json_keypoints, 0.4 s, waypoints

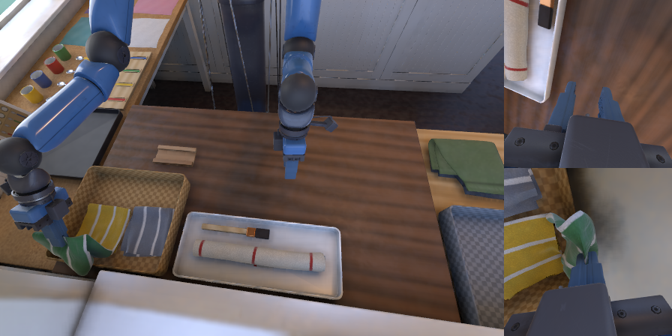R 781 -333 969, 53 0 -85, 85 -1 53, 3. L 537 207 956, 25 0 -97, -96 -9 -25, 34. Base. Camera 862 179 1540, -48 -11 -87, -11 99 -6
{"right": {"points": [716.9, -333.4, 1070.6, 770.7, -332.8, 962.7, 790.5, -333.1, 975.1]}, "left": {"points": [506.5, 206.3, 1072.3, 511.0, 204.3, 949.4, 563.0, 209.4, 963.1]}, "base": [0.0, 0.0, 0.000]}

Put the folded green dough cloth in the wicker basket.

{"right": {"points": [630.0, -334.6, 991.2, 698.1, -334.5, 891.8, 714.2, -334.8, 905.0]}, "left": {"points": [506.3, 206.3, 1072.4, 510.8, 204.3, 949.5, 562.8, 209.4, 963.2]}, "base": [0.1, 0.0, 0.000]}
